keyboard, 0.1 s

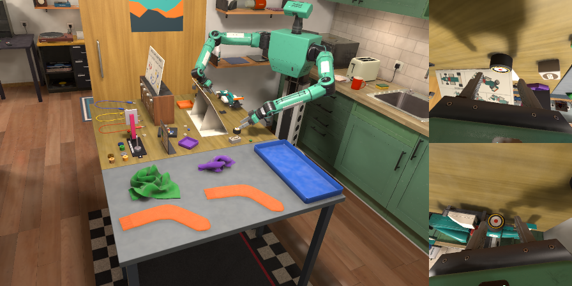R 39 885 2246, 60 78 18, -56 25 79, 56. L 227 890 1737, -75 65 13, -19 -2 -98, 71. Base. Camera 954, 3 51 86, 100 -6 0

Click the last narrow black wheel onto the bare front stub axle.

R> a5 r1 w2 i1 q4 j1
